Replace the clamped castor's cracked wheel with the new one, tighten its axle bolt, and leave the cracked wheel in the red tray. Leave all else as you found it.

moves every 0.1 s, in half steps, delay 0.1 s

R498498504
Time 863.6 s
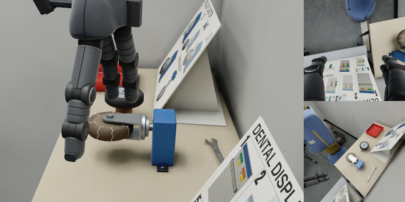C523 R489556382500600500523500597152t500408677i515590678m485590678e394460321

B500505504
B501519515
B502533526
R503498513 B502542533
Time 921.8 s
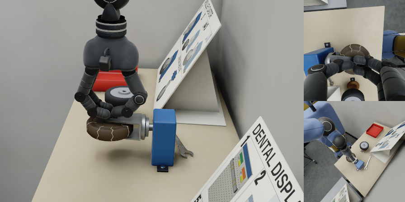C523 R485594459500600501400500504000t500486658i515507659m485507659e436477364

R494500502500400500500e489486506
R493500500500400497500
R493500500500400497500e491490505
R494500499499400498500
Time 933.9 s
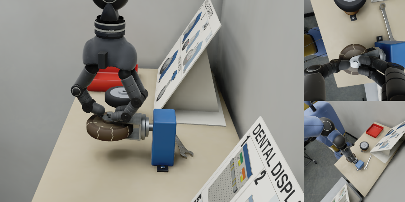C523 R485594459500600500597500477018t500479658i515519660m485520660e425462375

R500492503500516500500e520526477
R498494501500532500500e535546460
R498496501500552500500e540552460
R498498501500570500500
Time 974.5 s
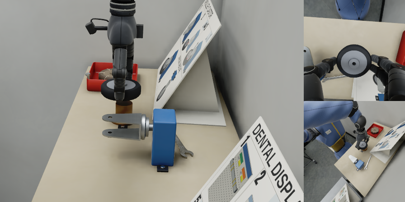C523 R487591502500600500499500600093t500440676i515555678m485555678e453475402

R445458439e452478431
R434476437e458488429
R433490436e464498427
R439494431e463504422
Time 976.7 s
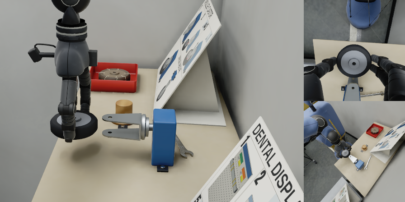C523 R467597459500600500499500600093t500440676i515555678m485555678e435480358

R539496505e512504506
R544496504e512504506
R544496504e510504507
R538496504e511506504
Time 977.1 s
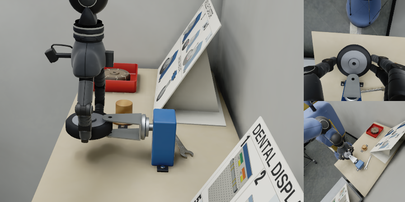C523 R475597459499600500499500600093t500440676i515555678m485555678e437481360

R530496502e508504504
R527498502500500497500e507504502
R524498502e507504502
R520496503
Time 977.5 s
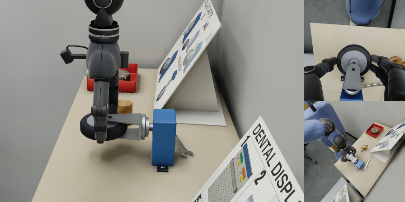C523 R482597459500600500499500600093t500440676i515555678m485555678e439481362

R514496502
hold
hold
hold
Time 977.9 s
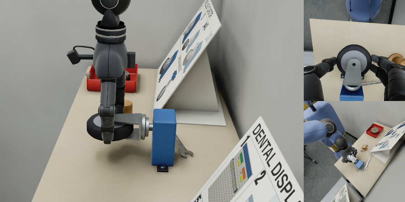C523 R485597459500600500499500600093t500440676i515555678m485555678e440482363

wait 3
Rt500509500i500493500m500493500
Rt500501500i500499500m500499500
Rt500499500i500502500m500502500
Rt500498500i500503500m500503500
Rt500497500i500504500m500504500
Rt500493500i500509500m500508500
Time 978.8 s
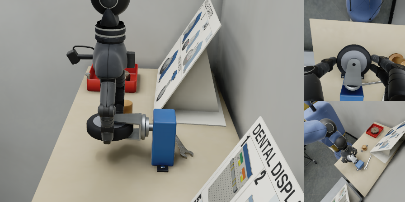C523 R485597459500600500499500600097t500437676i515557678m485557678e440481363

Rt500492500i500510500m500509500
Rt500496500i500507500m500507500
hold
hold
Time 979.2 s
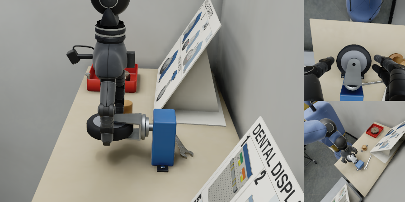C523 R485597459500600500499500600114t500430676i515566678m485566678e440481363

hold
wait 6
R500482503t500514500i500492500m500492500
R498466504500498500500t500517500i500488500m500488500
R494454515500486500500i500488500m500488500
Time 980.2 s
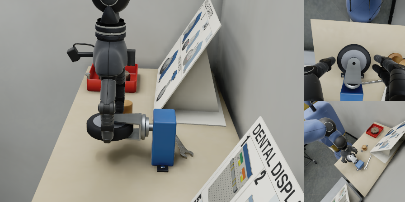C523 R485594460500600500499500600103t500438676i515563678m485563678e440481363

R491452527500468503500t500493500i500488500m500488500e487474523
R487466548499446506500i500488497m500488497e499472541
R482486565499428506500i500488493m500488493e511476554
R479500571499418506500i500488487m500488487e521480567
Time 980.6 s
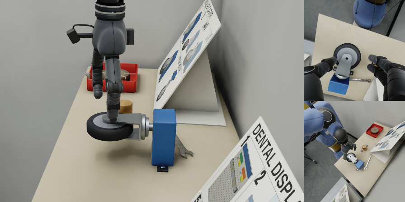C523 R483587467498600500468499595089t500436677i515547676m485547677e437475368

R477506575500412507500i500488485m500488485e523478576
R476506577498410507500i500489489m500489489e520476585
R477506578496410505500i500489495m500490495e515474595
R475506579496410505500i500490498m500491498e508474600
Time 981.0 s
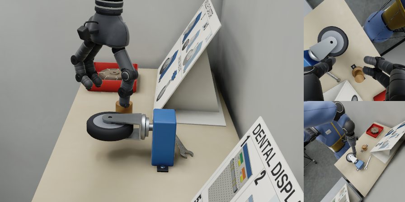C523 R478588483494600495417498556075t500435676i515532661m485532661e441469385

R474506578496410505500i500495499m500494499e502472602
R476506577495410504500i500495500m500495500e495472605
R474506578494408502500t500503501i500499500m500499500e489472607
R474506578493410500500t500513501i500496498m500496498e482472605
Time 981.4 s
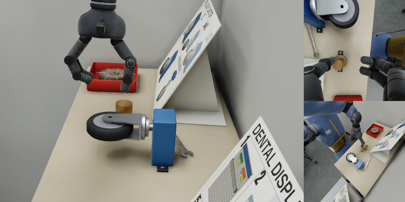C523 R474590500496599488401495491067t500435676i515524660m485524660e441463409

R474506578494412499500t500501500i500498500m500498500e474474598
R473506576494410499500t500498500e468476590
R474506575496410498500t500493499e465478585
R474506575496410495500t500495500e463478576
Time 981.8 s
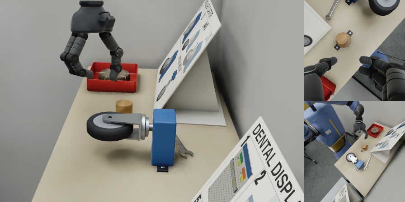C523 R469592516506598483429492430062t500438677i515522660m485522660e435456432

R474508575496412495500t500495500e463482566
R474508575496410495500t500493501m500499500e464486555
R473508574498410494500t500501502i500494497m500494497e469488544
R473512574500410493500t500515503i500489495m500489495e477490533
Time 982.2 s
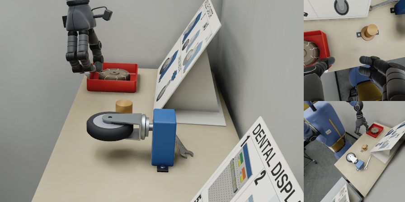C523 R464594532520597487488490401068t500431677i515522660m485521660e426452448

R475518569502412493500t500524502i500487494m500487494e487496523
R478524563502416493500m500491496e497502512
R480526556504420495500t500512499e509506505
R484522542505440496500i500499500m500499500
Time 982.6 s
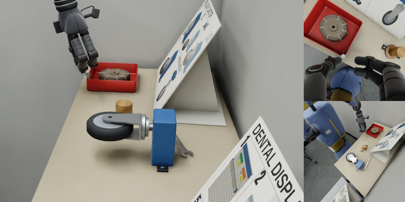C523 R459599547528596502549488414033t500453680i515509654m485509654e422451455

R491514527505460496500
R495506514503480498500
hold
hold
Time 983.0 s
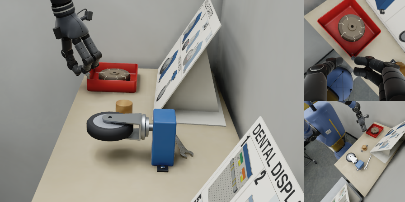C523 R458601553528595511569488429029t500456679i515508654m485508654e423452456

hold
hold
hold
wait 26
R498508504497508502500
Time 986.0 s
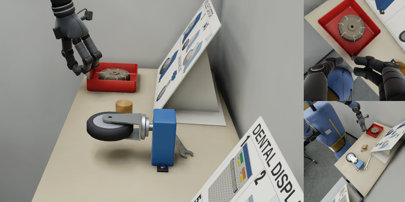C523 R458601552528595511569488429029t500456679i515508654m485508654e424452455

R500516507495514504500
R502522509495512504500
R503522508496510501500
R501518504
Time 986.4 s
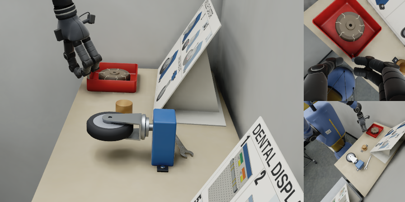C523 R458605553526596507564488424029t500457679i515508654m485508654e425454460

R498512504
R498506501500500500500
hold
Ri500501503
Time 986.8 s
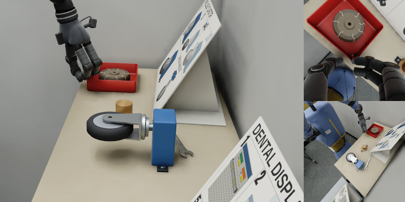C523 R459607554527596505562487423029t500457679i515507652m485508654e426455463

hold
Rt500497500m500499500
Rt500490501i500503505m500502502
Rt500484501i500506506m500505503
Rt500480500i500509507m500507504
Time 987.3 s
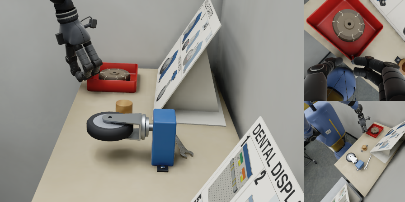C523 R459607554527596505562487423032t500453679i515507652m485508655e426455463

Rt500480498i500510507m500508503
hold
Rm500503501
hold
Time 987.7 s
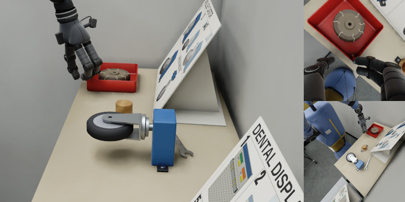C523 R459607554527596505562487423061t500430678i515510653m485516658e426455463

hold
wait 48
R500500500
R501494502
R502476503e488492491
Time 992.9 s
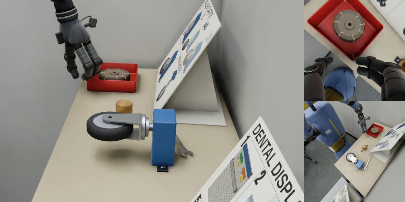C523 R459607554527596505562487423065t500427678i515512655m485517659e426455463

R505454504e481484482
R508430494e475474464
R511418481e471470449
R512412463t500491499i500496501m500497501e467468434
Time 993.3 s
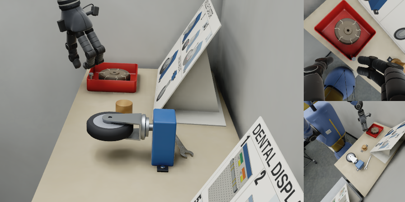C523 R461596553527596505562487423067t500427678i515517659m485517659e422451458

R511416449498500501500t500493499e468470426
R507430434t500496499i500496501m500496501e495484411
R505450421497500502500t500499499i500495500m500496500e516498402
R502472408496500505500i500495500m500495500
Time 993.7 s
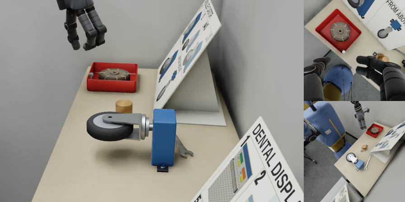C523 R463579541526596505562487423070t500421677i515513660m485514660e416445442

R498488398495500506500t500498500i500495500m500495500
R495496395494500505500i500496500m500495500e511508406
R498498396494500505500t500497500m500496500e523520402
R505500398494500505500t500499501i500499499m500500499
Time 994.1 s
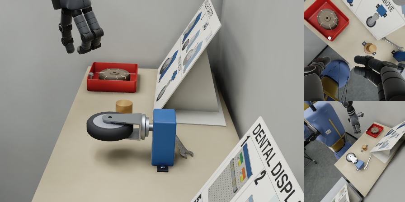C523 R463577518522597503563488423066t500419677i515508660m485508660e418446419

R516500399492500506500t500498500i500499500m500499500
R530498401492500506500t500499500
R540500404494500505500e513526422
R548500405494500505500e525538421
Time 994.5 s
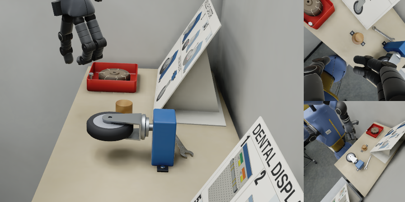C523 R467577496518598500564488424067t500417677i515507660m485507660e419450400

R551500405494500505500
R548502405494502505500e519536433
R544504406494502505500t500497501i500499500e525542431
R537514411494500505500t500500502i500498499m500498499e518538441
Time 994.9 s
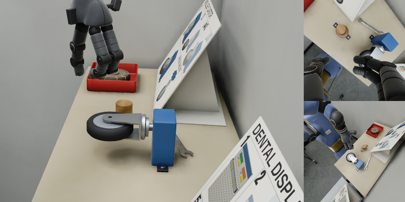C523 R477577478514599498564489424068t500417677i515507660m485507660e423457382

R529520420492500503500
R518518438494500502500
R509512463496500501500t500501500
R504506482t500501500
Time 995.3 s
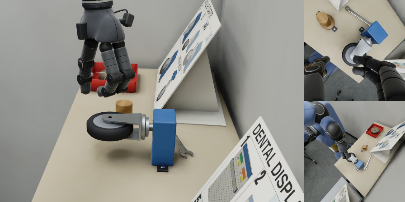C523 R483582459510599495565489425066t500417679i515505659m485505659e425464370

hold
hold
hold
hold
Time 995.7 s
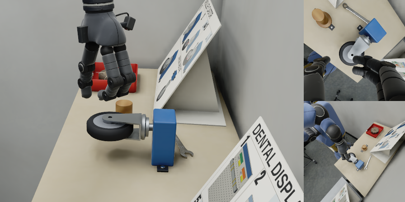C523 R484582457510599493565488425065t500417678i515505659m485505659e425464369

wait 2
R493496520t500496498i500517501m500517501
R487498543500500497500t500505498
R479502571504498495500e516494538
R472508595506496495500t500507499m500505500e523492550
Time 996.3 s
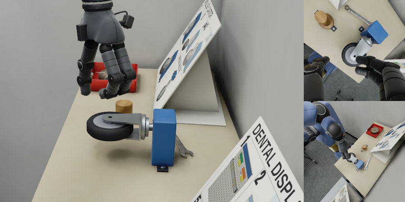C523 R483582461511599493565488425077t500417677i515516660m485516660e426464373

R466514610506496495500e534494564
R465520615505498494500t500503500e539498571
R465524618508498494500t500503500e538502576
R464524621508496494500t500504500
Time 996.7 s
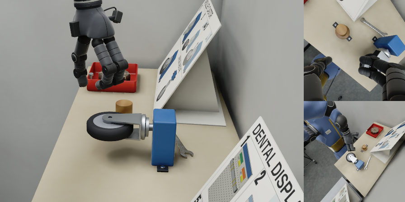C523 R477585484516599497566487426075t500424677i515522660m485521660e432461387

R465524618508496494500t500504500
R465526618508496494500t500503500e534506590
R463526619508496494500t500502500e528506595
R463524619508496494500t500502500e524508597
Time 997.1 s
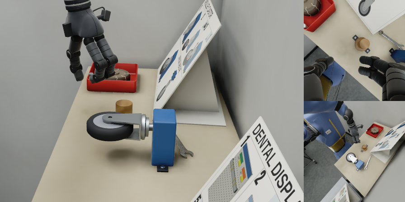C523 R470591509520598501567487427070t500429677i515522660m485521660e439461408

R466524620510496493500e523512599
R466524617510496493500e520514598
R467524611508496494500t500494501i500498499m500498499e514514597
R471522603508496494500t500504503i500493497m500493497e508514590
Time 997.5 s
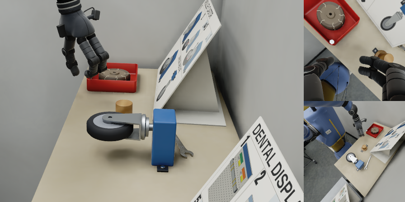C523 R463597535525597507568487428069t500430677i515522660m485521660e443462432

R477516578t500518503i500488494m500489495
R483510551506498498500t500526502i500488494m500488494
R493504523t500520500m500492496
R498500507t500512500i500497499m500496499
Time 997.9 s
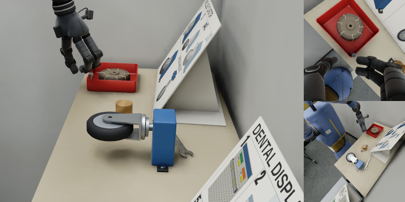C523 R458601552527596510569488429045t500444680i515511655m485512655e443464448

Rt500505499m500499500
Rm500500501
hold
hold
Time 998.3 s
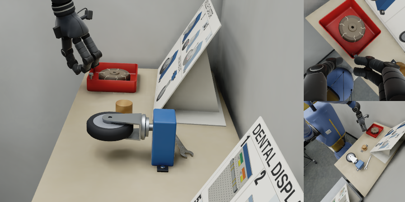C523 R458601553527595512569489429030t500456679i515508654m485508654e444465448

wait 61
R498490501
R498484501
R498480501
R497482502
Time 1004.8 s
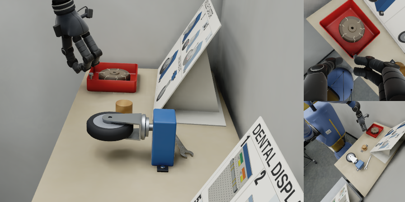C523 R458599553528595512569489429030t500456679i515508654m485508655e443464447

R498488504
hold
hold
hold
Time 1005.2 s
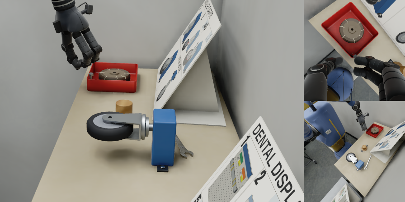C523 R458597553527595512569489429030t500456679i515508654m485508655e442463446

Rt500496501i500505506m500505505
Rt500481503i500531523m500532523
Rt500464501i500565527m500568526
Rt500459497i500568516m500568516
Rt500473495i500547501m500546501
